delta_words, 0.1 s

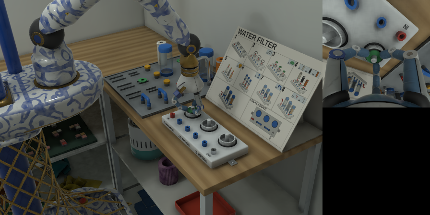R 63 734 1177, 1 100 3, -49 -2 87, 31, tips 0 -26 133, 15 9 133, -23 13 133. Base. Camera 782, -3 52 85, 100 6 0

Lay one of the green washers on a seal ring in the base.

R up 1 tipaway 0 open 1t500499500i501501500m499501500
